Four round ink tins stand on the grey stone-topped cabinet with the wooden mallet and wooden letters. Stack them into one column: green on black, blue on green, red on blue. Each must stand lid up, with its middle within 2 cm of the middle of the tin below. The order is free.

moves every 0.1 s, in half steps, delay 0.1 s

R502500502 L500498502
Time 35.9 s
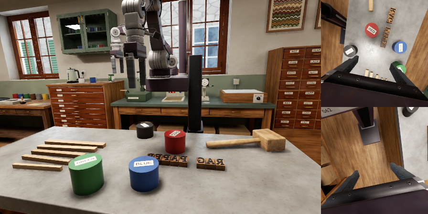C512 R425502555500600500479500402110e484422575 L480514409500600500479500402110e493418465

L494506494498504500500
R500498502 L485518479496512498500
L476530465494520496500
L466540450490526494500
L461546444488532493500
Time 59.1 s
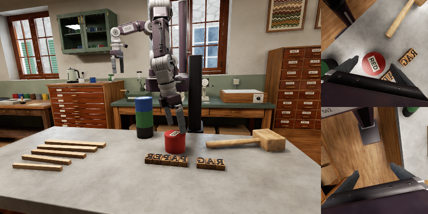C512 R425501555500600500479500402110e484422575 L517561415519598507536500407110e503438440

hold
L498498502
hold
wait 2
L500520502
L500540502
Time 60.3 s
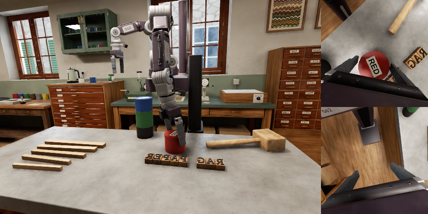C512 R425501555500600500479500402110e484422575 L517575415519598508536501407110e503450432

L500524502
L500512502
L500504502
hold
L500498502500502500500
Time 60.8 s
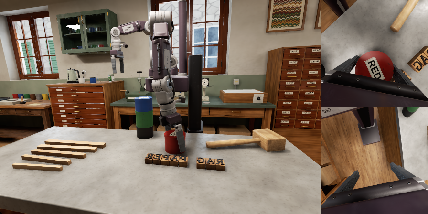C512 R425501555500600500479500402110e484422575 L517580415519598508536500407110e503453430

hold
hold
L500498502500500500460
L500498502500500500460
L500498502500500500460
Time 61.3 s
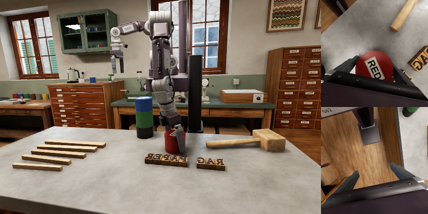C512 R425501555500600500479500402110e484422575 L517580415519598508535500406092e503453430

L500498502500500500490
L500490502500500500490
L500474502500500500490
L500450504
L498428508
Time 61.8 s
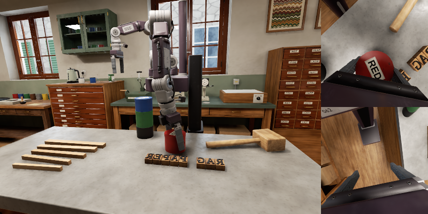C512 R425501554500600500479500402110e484422575 L517577415519598508535500406092e503449432

L493410514
L487398519
L483394525500500500500
L478396531
L474400537
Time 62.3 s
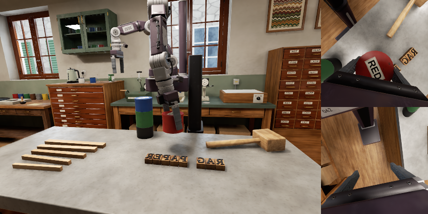C512 R425501555500600500479500402110e484422575 L514553419520598507535499406092e500429448

L470402541
L464406546
L459412554502498500500
L453424564
L445436569
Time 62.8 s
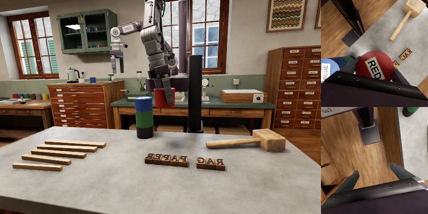C512 R425501555500600500479500402110e484422575 L505529430520598507535499406092e497415472

L436452575
L432470581502502502500
L434488579502506502500
L441500571502508502500
L453504558502506502500
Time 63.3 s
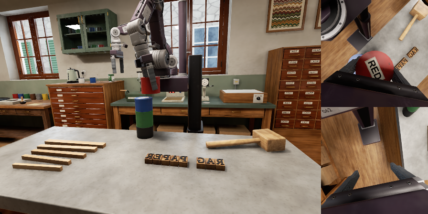C512 R425502555500600500479500402110e484422575 L488521449520598506533499405092e496412488

L464504544502506502500
L477502529
L491500516502502500500
hold
hold
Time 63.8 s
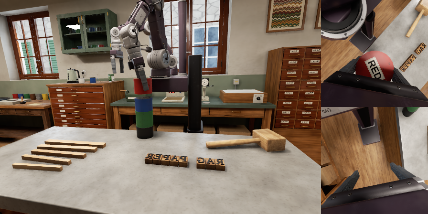C512 R424502555500600500479500402110e484422575 L481522457520598506529500404092e496412489

hold
hold
hold
L502496504
hold
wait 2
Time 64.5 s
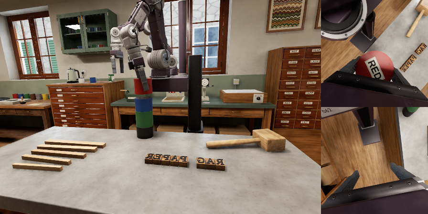C512 R425502555500600500479500402110e484422575 L481522457520598506529500404092e496412489

L502506502
L500516502
L502520502
L502516502
L500510502
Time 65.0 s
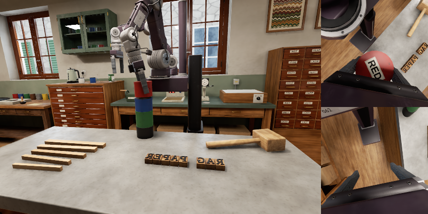C512 R424502555500600500479500402110e484422575 L481527457521598506529500404092e493413486

L500506502
hold
hold
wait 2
L502500502500500500518
hold
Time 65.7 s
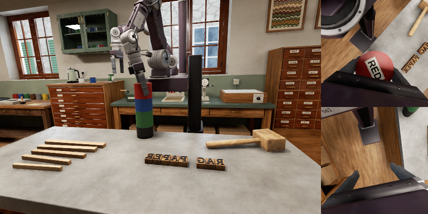C512 R425502555500600500479500402110e484422575 L481528457520598506529500404092e492413485

hold
hold
L500488502500502500500
L496470502
L490446500498506500500
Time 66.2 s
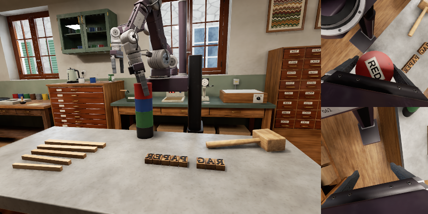C512 R425502555500600500479500402110e484422575 L481527457520598506528500404110e494412487

L484428499500510500500
L480416489500508500500
L479412473500502500500
L478424453500496500500
L477444435502492500500
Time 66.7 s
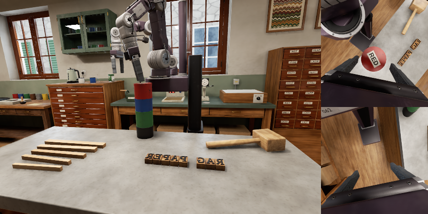C512 R425502555500600500479500402110e484422575 L476507452520598504524499403110e498412492

L479466433502492498500
L481484441
L486496461498498500500
L495500484
hold
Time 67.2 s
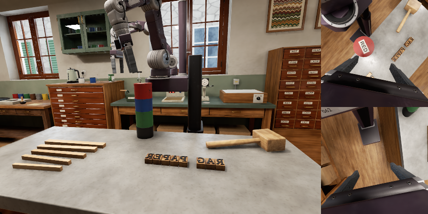C512 R424502554500600500479500402110e484422575 L471501438520598506528501404110e492413483

hold
hold
hold
hold
hold
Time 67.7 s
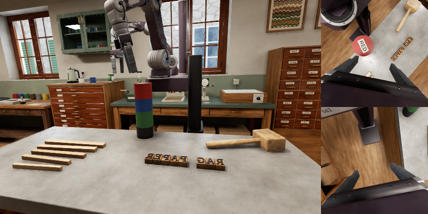C512 R425502555500600500479500402110e484422575 L471501438520598506528500404110e492413483

hold
hold
hold
hold
hold
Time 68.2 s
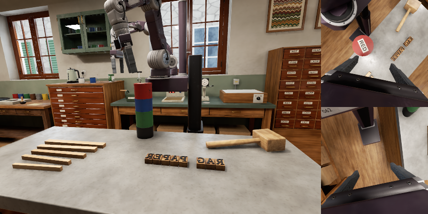C512 R425502555500600500479500402110e484422575 L471501438520598506528500404110e492413484

hold
hold
hold
hold
hold
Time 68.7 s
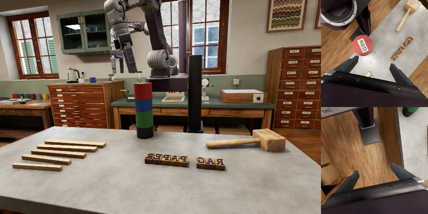C512 R425502555500600500479500402110e484422575 L471501438520598506528500404110e492413484

done
